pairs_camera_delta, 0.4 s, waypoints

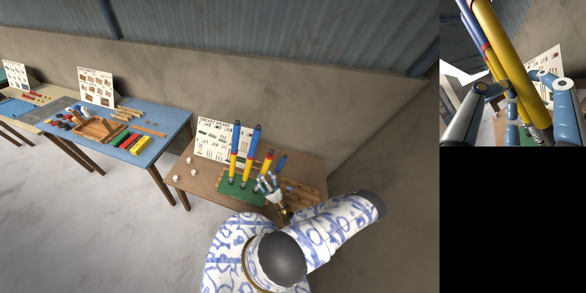R 218 154 776, -53 -82 22, 20 14 97, 18, tips 0 -7 144, 33 19 146, -5 2 144. Base. Camera 917, 0 -66 -75

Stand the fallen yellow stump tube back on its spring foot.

position x=+0 y=+3 z=+3 rotation rx=+1.2 ry=+0.5 rz=-0.2 grip=-14 thumb thumb_x=+0 thumb_y=+17 thumb_z=-11 index index_x=-28 index_y=-18 index_z=-13 middle middle_x=+22 middle_y=-12 middle_z=-18 | base forward=+0 left=+0 turn_left=+0.0
